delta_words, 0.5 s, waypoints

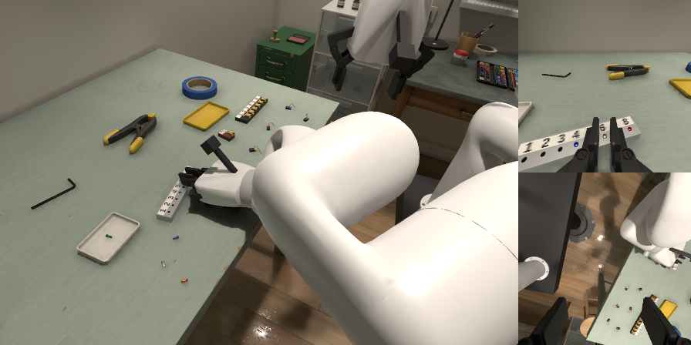R 203 254 520, -7 100 -6, -100 -6 5, 89. L -110 504 533, -84 29 46, 48 0 88, 14. Camera 1362, 5 67 74, 100 -7 0

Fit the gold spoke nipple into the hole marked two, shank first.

L right 0 close 7
